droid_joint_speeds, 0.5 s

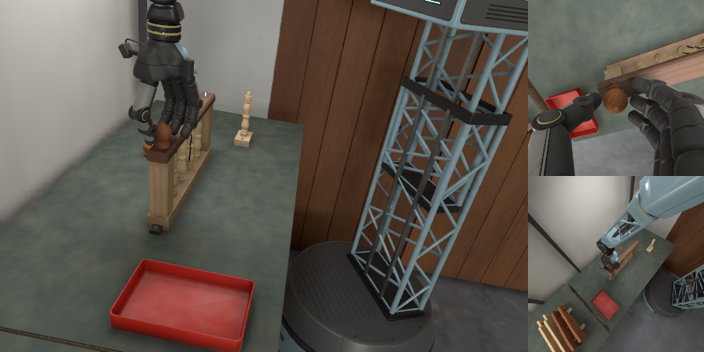R joints -32 61 -24 94 40 33 119, 736 187 235, 0 1 -100, -69 -72 -1, 44, tips 0 -35 176, 30 32 178, 0 32 178, -30 32 178. Torso joints 809. Camera 772 954 571, -28 -83 -49, -96 25 13

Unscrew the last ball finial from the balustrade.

[0.05, -0.02, 0.07, 0.00, -0.14, -0.04, -0.30, 0.88, 0.000, 0.021, -0.005, 0.000, -0.014, -0.002, 0.000, -0.016, -0.003, 0.000, -0.014, 0.000, 0.000]
